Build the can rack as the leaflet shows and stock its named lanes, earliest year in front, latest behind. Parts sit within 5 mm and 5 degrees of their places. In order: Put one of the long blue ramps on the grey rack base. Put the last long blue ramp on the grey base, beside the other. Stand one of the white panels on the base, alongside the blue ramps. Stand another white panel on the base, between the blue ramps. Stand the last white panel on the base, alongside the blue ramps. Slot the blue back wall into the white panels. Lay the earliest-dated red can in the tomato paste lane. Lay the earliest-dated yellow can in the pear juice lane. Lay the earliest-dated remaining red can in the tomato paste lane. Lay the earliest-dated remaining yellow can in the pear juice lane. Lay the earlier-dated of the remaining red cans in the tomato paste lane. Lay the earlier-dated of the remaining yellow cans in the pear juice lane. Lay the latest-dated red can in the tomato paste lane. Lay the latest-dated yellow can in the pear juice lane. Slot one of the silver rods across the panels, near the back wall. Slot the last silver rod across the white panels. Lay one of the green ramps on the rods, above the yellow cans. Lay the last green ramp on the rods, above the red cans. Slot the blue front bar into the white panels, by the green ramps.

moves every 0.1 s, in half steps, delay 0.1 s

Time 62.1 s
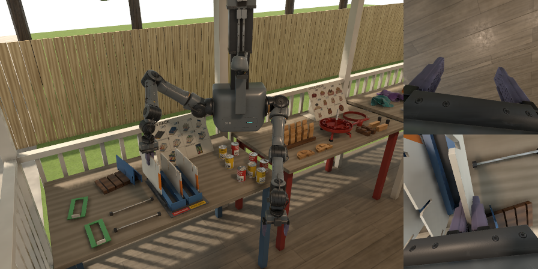C527 R422725600497600495414495450010e421625674 L579782525500600500600500498094e598721613

R516544495
R504522498
hold
hold
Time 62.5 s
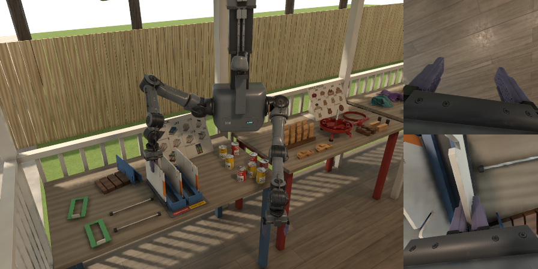C527 R425733599497600494414495450010e419630669 L579782525500600500600500498094e598721613

hold
hold
R500498502498502500500
R500502504
R500506502
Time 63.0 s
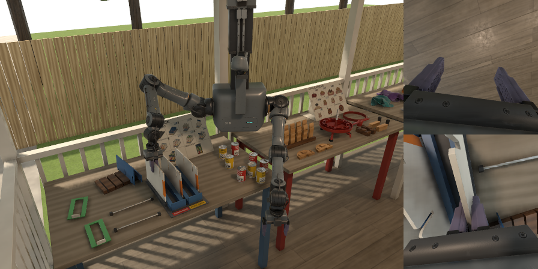C527 R425733599497600493413494451010e418630670 L579782525500600500600500498094e598721613

R500506502
R504502502
R504500502
R498502500502500496500
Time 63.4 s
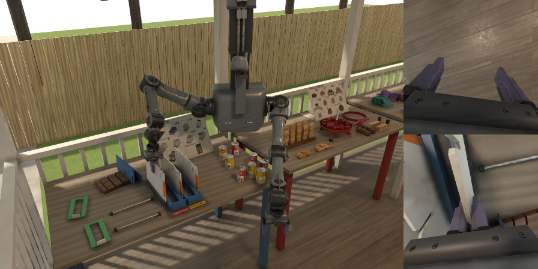C527 R426735600497600493413494450010e418631670 L579782525500600500600500498094e598721613

R494502496503500492500
R492502497503500492500
R492502497504500494500
R494502502
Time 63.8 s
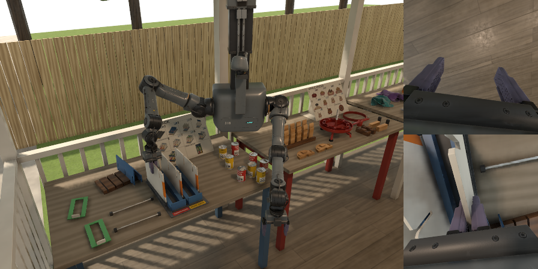C527 R424735599502600496413499450010e418631669 L579782525500600500600500498094e598721613

R496502504
R498504500502500504500
R500504496506500504500
R502504494506500504500
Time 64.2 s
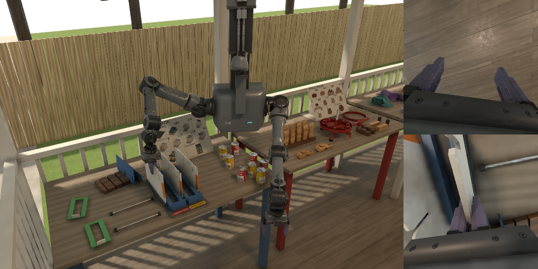C527 R424736599501600497413500450010e418632668 L579782525500600500600500498094e598721613

R502506496504500504500
R502510498
R500510498
R500508498
